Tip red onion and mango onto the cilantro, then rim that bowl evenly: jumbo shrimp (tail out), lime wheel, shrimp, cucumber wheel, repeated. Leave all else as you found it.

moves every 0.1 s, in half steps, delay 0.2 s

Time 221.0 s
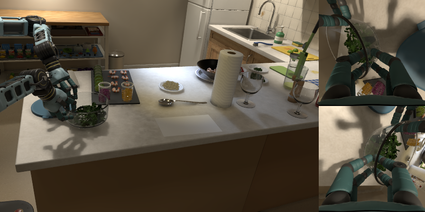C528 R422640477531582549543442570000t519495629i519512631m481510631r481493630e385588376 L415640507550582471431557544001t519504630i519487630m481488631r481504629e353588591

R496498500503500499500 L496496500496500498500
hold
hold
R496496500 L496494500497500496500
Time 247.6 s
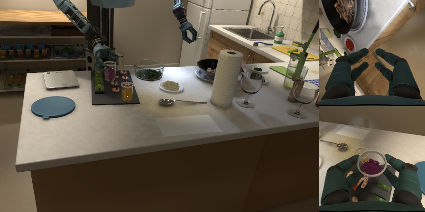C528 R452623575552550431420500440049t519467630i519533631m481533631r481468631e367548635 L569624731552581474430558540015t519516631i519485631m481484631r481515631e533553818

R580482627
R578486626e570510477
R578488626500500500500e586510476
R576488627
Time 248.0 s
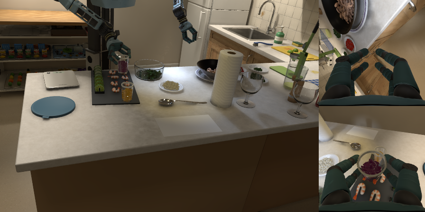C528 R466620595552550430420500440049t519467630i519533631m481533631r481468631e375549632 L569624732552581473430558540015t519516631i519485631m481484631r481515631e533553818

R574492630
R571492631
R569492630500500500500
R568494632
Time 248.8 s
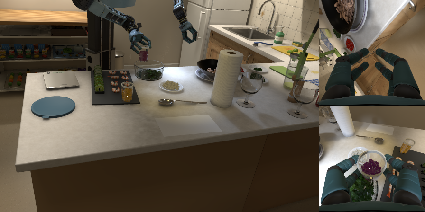C528 R490617638551550430419500441049t519468630i519533631m481533631r481468631e412559631 L569624732552581474430558540015t519516631i519485631m481484631r481515631e533553818

R558500636
R551502635501500498500
R537506619
R521508597
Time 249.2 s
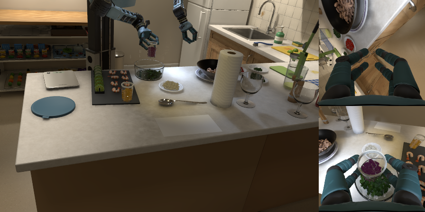C528 R501617660551550430419500441049t519467630i519533631m481533631r481468631e432566642 L569624732552581473429558540015t519516631i519485631m481484631r481515631e533553818

R509506563500500500500
R501504534
R498502513
hold
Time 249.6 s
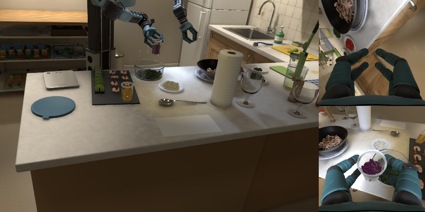C528 R505619676551550430419500441049t519467630i519533631m481533631r481468631e440571651 L569624732552581473429558540015t519516631i519485631m481484631r481515631e533553818

hold
hold
hold
hold
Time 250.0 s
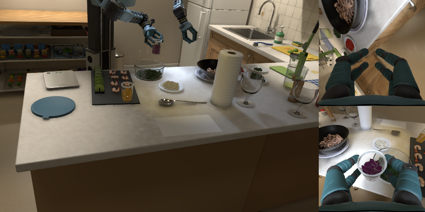C528 R506619677551550430419500441049t519468630i519533631m481533631r481468631e441571652 L569624732552581473430558540015t519516631i519485631m481484631r481515631e533553818

hold
R495498497
R493498496
hold
hold
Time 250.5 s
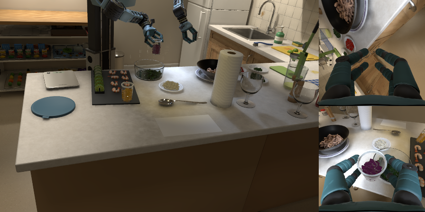C528 R505619676551550430419500441049t519468630i519533631m481533631r481468631e440571651 L569624732552581473430558540015t519516631i519485631m481484631r481515631e533553818

hold
hold
R500496491516502495500
R503494481533502487500
R504492469556502481500
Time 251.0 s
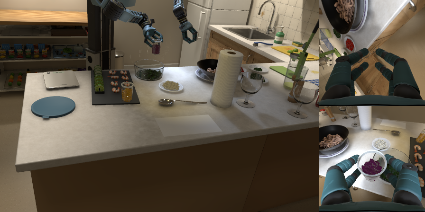C528 R505619676551551430419501441049t519467630i519533631m481533631r481468631e440571651 L569624732552581473429558540015t519516631i519485631m481484631r481515631e533553818

R503492462571500475500
R500494460577500471500
R495498464575500470500
R492502471574500472500
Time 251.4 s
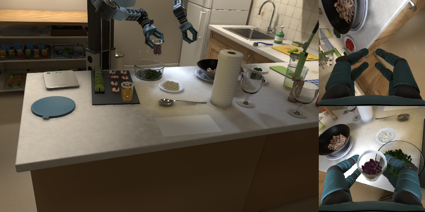C528 R507619671557566451420531448049t519468630i519533631m481533631r481468631e426569640 L569624732552581473430558540015t519516631i519485631m481484631r481515631e533553818

R491506478573500474500
R490508479571500473500
R488510479569500474500
R488510479563500476500
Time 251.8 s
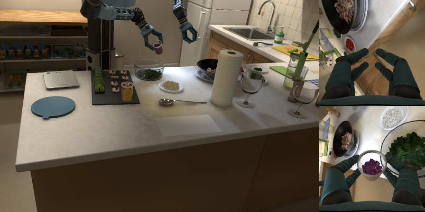C528 R506620667568571480427561468049t519468630i519533631m481533631r481468631e408568634 L569624732552581473430558540015t519516631i519485631m481484631r481515631e533553818

R489508477560500478500
R488508479557500479500
R489508477555500478500
R488508479554500480500
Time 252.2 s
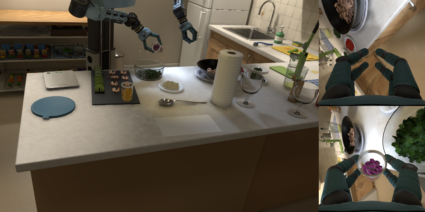C528 R505622664577564504436577493049t519468630i519533631m481533631r481468631e395566632 L569624732552581473430558540015t519516631i519485631m481484631r481515631e533553818

R488508479554500480500
R490506479554500480500
R492504480554500480500
R492500480553500479500
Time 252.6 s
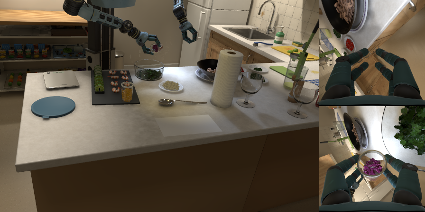C528 R504623661583550523445582519049t519468630i519533631m481533631r481468631e390564632 L569624732552581473430558540015t519516631i519485631m481484631r481515631e533553818

R492500480553500479500t500509499i500487498m500488498r500512498
R491500482554500480500
R491500487554500480500
R491498487554500482500
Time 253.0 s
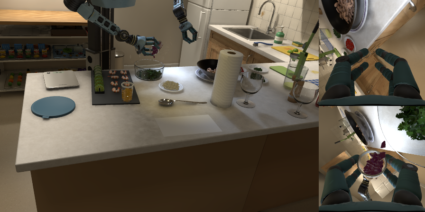C528 R503623658588531536455578544049t519468630i519533631m481533631r481468631e394559630 L569624732552581473430558540015t519516631i519485631m481484631r481515631e533553818

R492498489552500481500
R493498488549500482500
R494500490542500483500
R496498494528500489500
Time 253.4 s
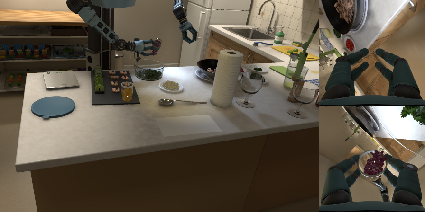C528 R502622656590509542463565566049t519468630i519533631m481533631r481468631e398563631 L569624732552581473430558540015t519516631i519485631m481484631r481515631e533553818

R496498498
hold
hold
hold
